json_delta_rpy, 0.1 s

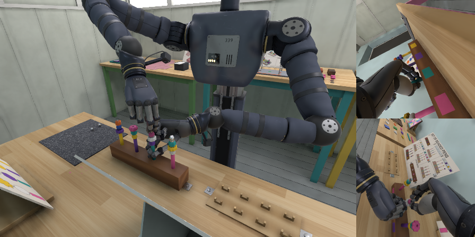R 516 -78 152, 6 4 -100, 64 77 7, 7, tips 15 34 125, 24 55 126, 7 57 126, -10 40 66, -21 39 59. L 523 -74 66, 96 -12 -25, 12 99 0, 0, tips 15 -39 123, 24 -54 125, 6 -49 125, -10 -43 56, -22 -42 51. Base. Camera 885 204 407, -79 -41 -46, -45 89 -3

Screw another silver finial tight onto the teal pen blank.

{"right": {"position": {"x": -0.3, "y": 0.2, "z": -0.5}, "rotation": {"roll": 0.3, "pitch": 0.3, "yaw": -6.1}, "grip": 0.00, "thumb": {"thumb_x": 0.1, "thumb_y": 3.8, "thumb_z": -1.1}, "index": {"index_x": 0.0, "index_y": -1.6, "index_z": -0.4}, "middle": {"middle_x": -0.1, "middle_y": -2.1, "middle_z": -0.7}, "ring": {"ring_x": 0.1, "ring_y": -0.3, "ring_z": -1.8}, "little": {"little_x": -0.1, "little_y": 0.0, "little_z": -1.0}}}
